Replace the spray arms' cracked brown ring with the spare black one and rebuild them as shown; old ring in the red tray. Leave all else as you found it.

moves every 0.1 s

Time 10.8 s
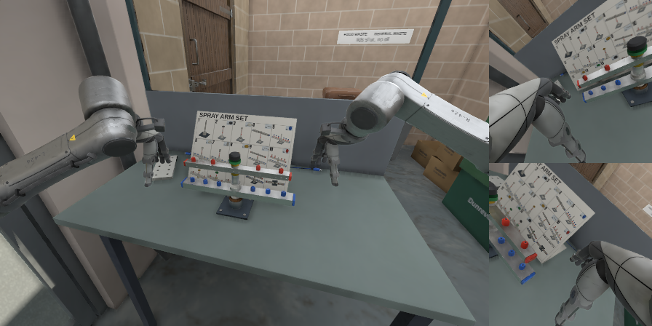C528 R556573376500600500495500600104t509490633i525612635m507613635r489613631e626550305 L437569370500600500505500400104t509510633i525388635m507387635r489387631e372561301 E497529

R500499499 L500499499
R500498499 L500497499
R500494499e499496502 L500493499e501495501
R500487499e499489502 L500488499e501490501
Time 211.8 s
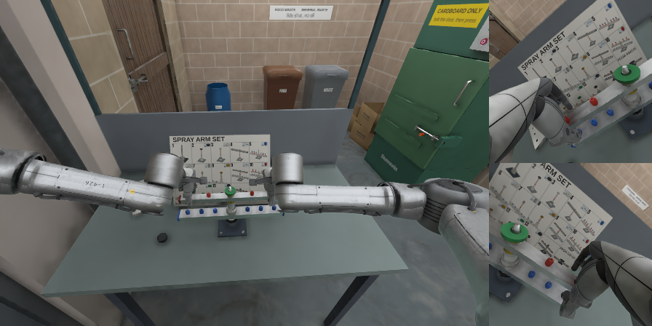C537 R519628375500600500493500600029t515520622i517581623m507547579r489544570e605578319 L452624370500600500507500400028t514480634i517418636m507453579r489457570e378543307 E496537

R500488499 L500488499r500500501
R502479499500499500500r500499501 L498479498
R506471498500497500500 L493472496
R513469498500493500500 L482474490
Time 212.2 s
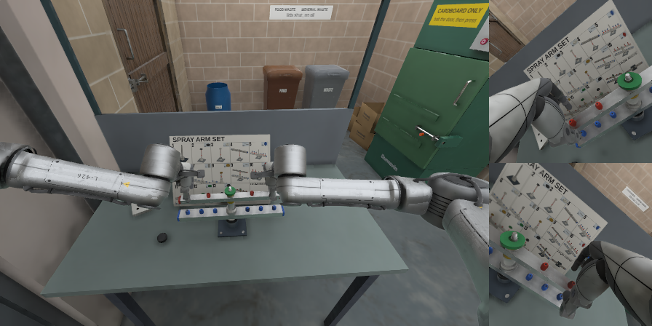C537 R520620375500600500491500600029t515519622i517581623m507547580r489543571e607574319 L451617369500600500507500400029t514480634i516418636m507453580r489457571e377538304 E496537

R521474497500487500500e526475488 L467484483e476486474
R526480498500484500500 L456495478e470491466
R528484498500482500500 L453499478e467495461
R529486498500482500500 L455507479e471501463
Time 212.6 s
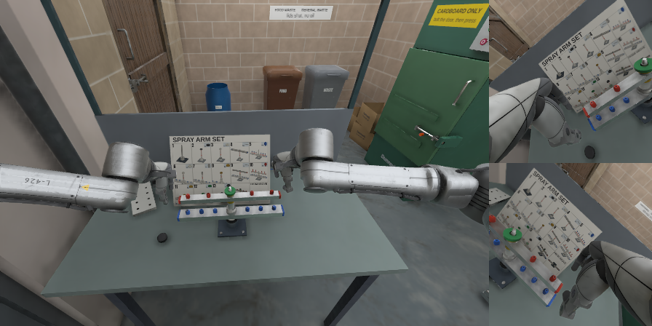C537 R530611375500600500469500595029t515519622i517581623m507547580r489543571e619564313 L434613362500600500507500400029t514480634i516418636m507453580r489457571e364534290 E496537

R529486498500483501500 L459517481e478506469
R525488498500485501500 L468530486
R520491499500489500500 L482541492
R512494500500493500500 L492548497
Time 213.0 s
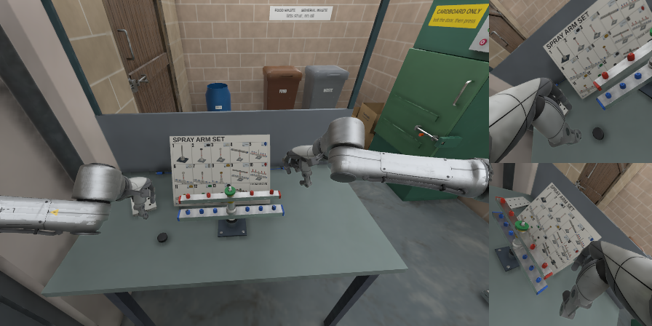C536 R540606375500600501449499586029t515519622i517581623m507547580r489543571e629556305 L421625357500600500507500400029t514480634i516418636m507453580r489457571e357539281 E496537

R505498500 L496551499e503532510
R501499499 L498548499e504531510
L499542498e505530508
L499532498e504523506
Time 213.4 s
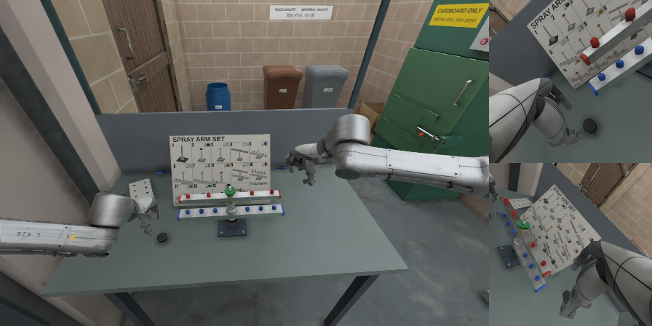C537 R541606374499600500447499585029t515519622i517581623m507547580r489543571e630555303 L420645356500600499507499400029t514480634i516418636m507453580r489457571e358552284 E496537

L499521499
L499513499
hold
L501500499
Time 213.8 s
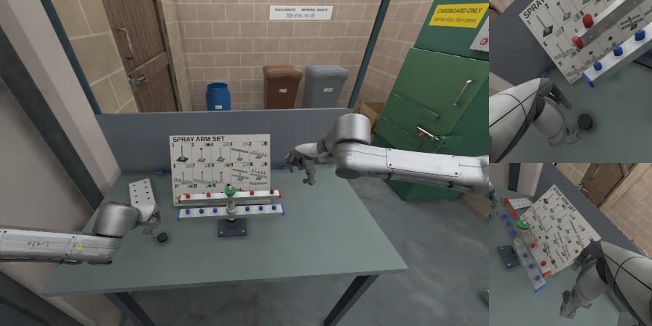C537 R541605374499600500447499585029t515519622i517581623m507547580r489543571e630555303 L419652356500600499507499400029t514480634i516418636m507453580r489457571e359556285 E496537

hold
hold
L503506500501501500500
L505513501
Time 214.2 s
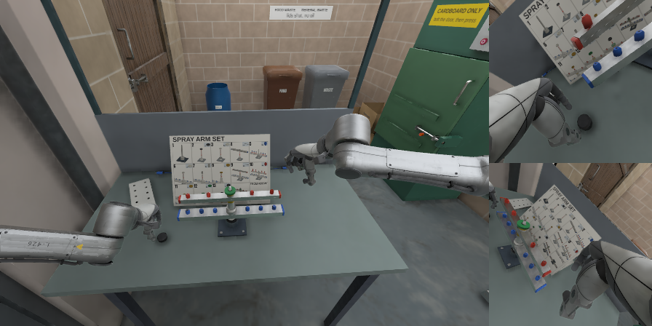C537 R541605374499600500447499585029t515519622i517581623m507547580r489543571e630555303 L420652356500600500507500400029t514480634i516418636m507453580r489457571e359557285 E496537

L506517502
L506517501
L504516500
L501513499
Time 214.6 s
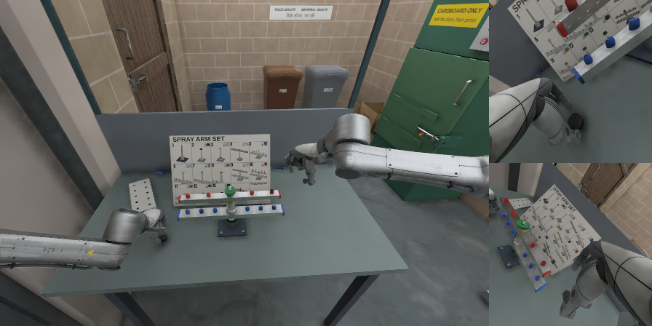C537 R541605374499600500447499585029t515519622i517581623m507547580r489543571e630555303 L422660357500600500507500400029t514480634i516418636m507453580r489457571e361564287 E496537

L500507499
hold
hold
Lt500498500i500503500
Lt501495500i500506500
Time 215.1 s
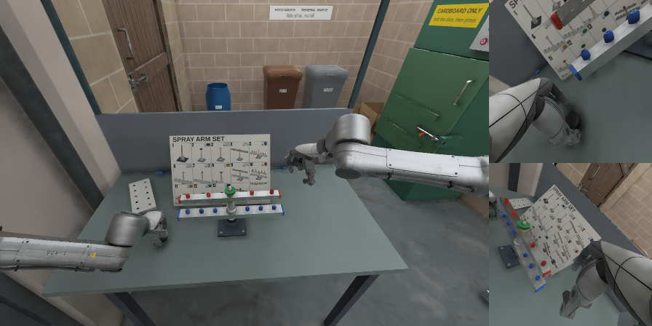C537 R541605374499600500447499585029t515519622i517581623m507547580r489543571e630555303 L422662357500600500507500400028t514480634i516419636m507453580r489457571e361565287 E496537

Li500506500
Lt501496500i500506500
Lt500496500i500507500
Li500507500
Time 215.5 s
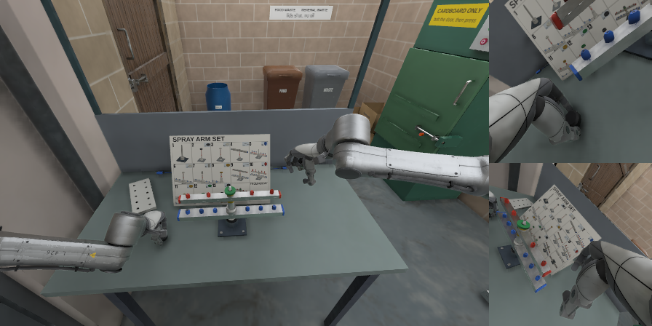C537 R541605374499600500447499585029t515519622i517581623m507547580r489543571e630555303 L422662357500600500507500400019t514475634i516426636m507453580r489457571e361565287 E496537

Lt500496500i500504499
Lt500494499i501507498
Lt501487497i502513496m500500497r500500497
Lt502482495i503518495
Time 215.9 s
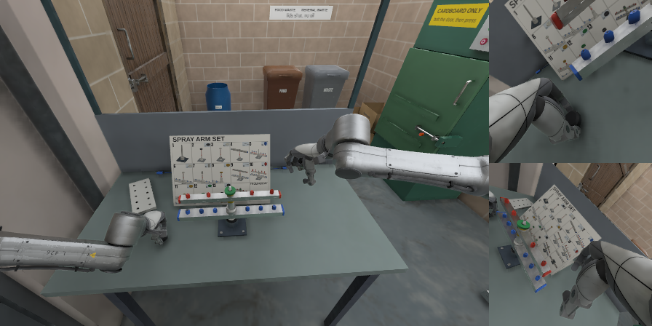C537 R541605374499600500447499585029t515519622i517581623m507547580r489543571e630555303 L422662357500600500507500400017t515474634i516428635m507453579r489457570e361565287 E496537

Lt501483495m500500496r500500497
Lt501483496i502518495m500500497r500500497
Lt501483496i502518495m500500497r500500497
Lt501483496m500500497r500500497
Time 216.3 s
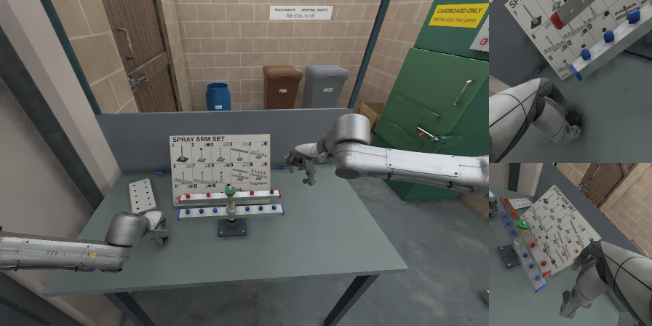C537 R541605374499600500447499585029t515519622i517581623m507547580r489543571e630555303 L422662357500600500507500400016t515473634i516429635m507453574r489457566e361565287 E496537

Lt501482496m500500497r500499497
L500498499t501482496m500500497r500499497
L500493499t501482496m500500497r500499497
L500488499t501482495m500500497r500499498
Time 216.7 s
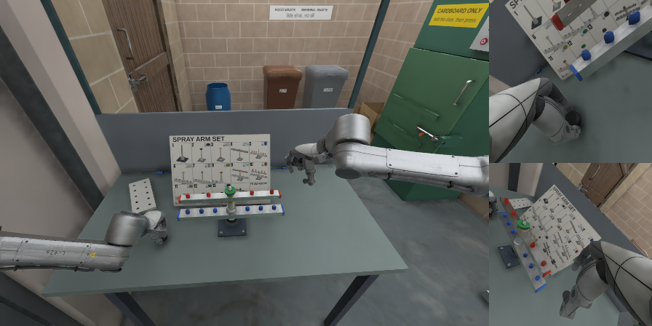C537 R541605374499600500447499585029t515519622i517581623m507547580r489543571e630555303 L422661357500600500507500400016t515473634i516429635m507452570r489456562e361565287 E496537

L500482499t501482495m500499498e499487501
L501476499t501482495m500499498r500498499e499480502
L501465499t501483496
L500456498t501483496
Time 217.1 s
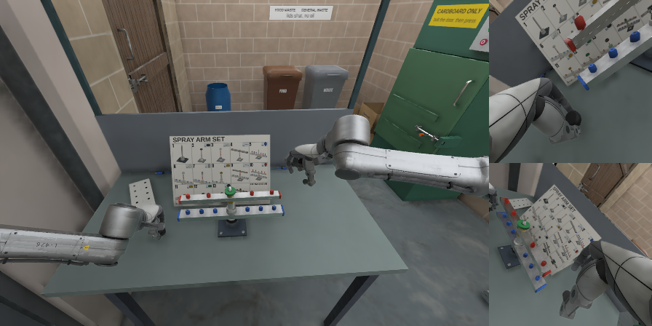C537 R541606374499600500447499585029t515519622i517581623m507547580r489543571e630555303 L422651357500600501507501400016t515473634i516429636m507451568r489453560e360557286 E496537

L500449499t501483496
L500445499t501482496e497462494
L501444499t501482496e499462494
L504444500t501482495e500464494
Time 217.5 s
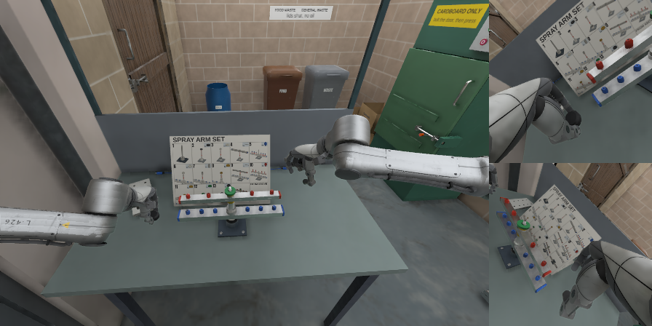C537 R541606374499600500447499585029t515519622i517581623m507547580r489543571e630555303 L422629357500600501507501400017t515473634i516429636m507451567r489453560e357542283 E496537

L512448502500497500500t501482495e505470502
L523453505500494500500t501482495e514475515
L536466509499491501500t501483496
L547480512499488501500t501483496
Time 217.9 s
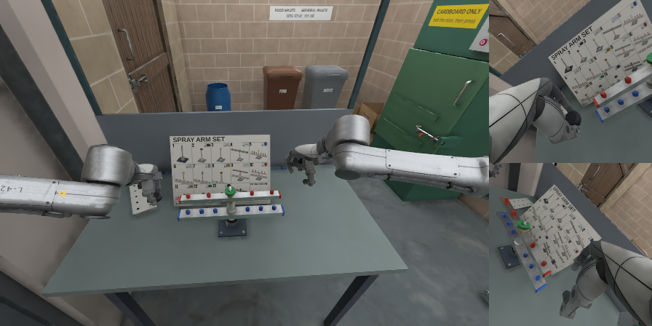C536 R541606375500600500447499585029t515519622i517581623m507547580r489543571e630555304 L431610360500600501514500401016t515473634i516429636m507451567r489453560e363532288 E496537

L553491514500486500500t501482496
L555497513500486500500t501482495e549502551
L554499512500486501500t501482495e554502548
L554499512501486501500t501482495e559503544
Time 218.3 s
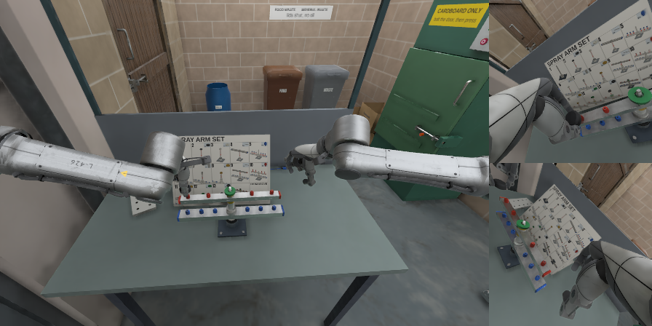C537 R541606374499600500447500585029t515519622i517581623m507547580r489543571e630555303 L453608365500600500535500406016t515473634i516429636m507451567r489453560e382532308 E496537

L554500512501486500500t501483496e560504538
L552500512500487500500t501483496e560505532
L547499511500488500500t501483496e555506525
L541499509501489500500t501482495e550507519
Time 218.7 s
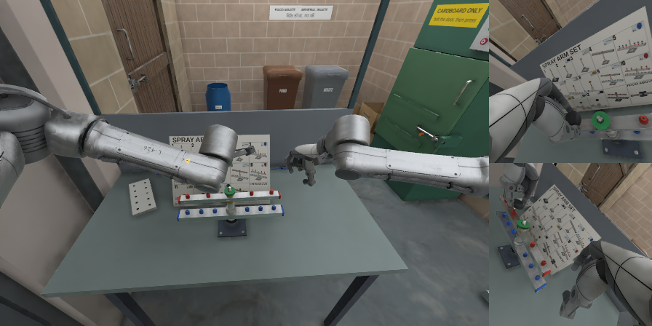C537 R541606374499600500447499585029t515519622i517581623m507547580r489543571e629555303 L475608371500600500552500415017t515473634i516429636m507451567r489453560e406534322 E496537

L529499506501492500500t501482495e537504512
L519498503501495500500t501482495
L508499501t501483496
Lt501483496
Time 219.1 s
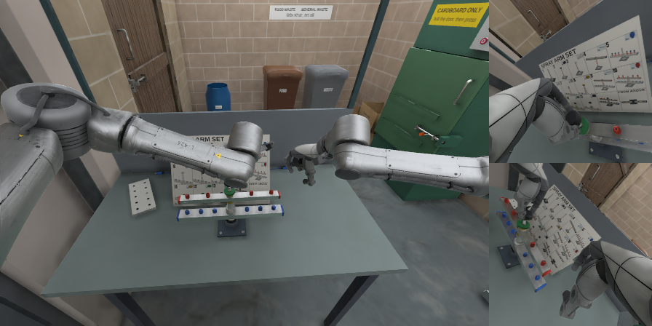C537 R541606374499600500447499585029t515519622i517581623m507547580r489543571e629555303 L485608373499600500560501420016t515473634i516429636m507451567r489453560e418534326 E496537

Lt501483496
Lt501482495
Lt501482495
Lt501482495
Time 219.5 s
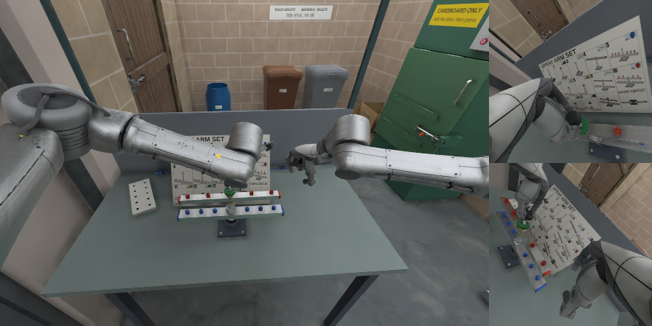C537 R541606374499600500447499585029t515519622i517581623m507547580r489543571e629555303 L485608374499600501559501420016t515473634i516429636m507451567r489453560e418534326 E496537

Lt501483496
L498499498t500483496
Lt500482496
Lt501482495
Lt501482495
Lt500482495
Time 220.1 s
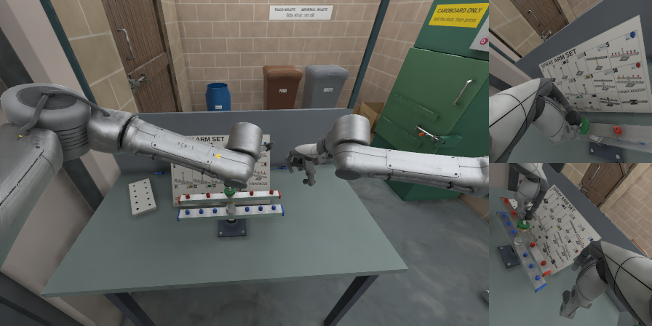C537 R541606374499600500447499585029t515519622i517581623m507547580r489543571e629555303 L485608373499600501559501420016t515473634i516429636m507451567r489453560e418534326 E496537

L499501498t500483496
L499504497t500482496
L499506497t500482495
L499506498t500482495
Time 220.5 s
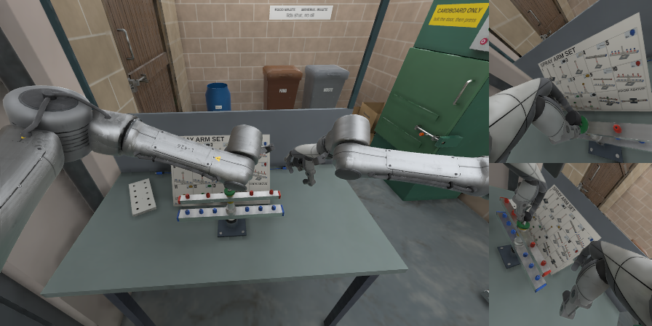C537 R541606374499600500447499585029t515519622i517581623m507547580r489543571e629555303 L485610373499600501559501420017t515473634i516429636m507451567r489453560e418536326 E496537

L499506498t500482495
L500506499t500482495
L499504499t500482495
L499502499t500482495
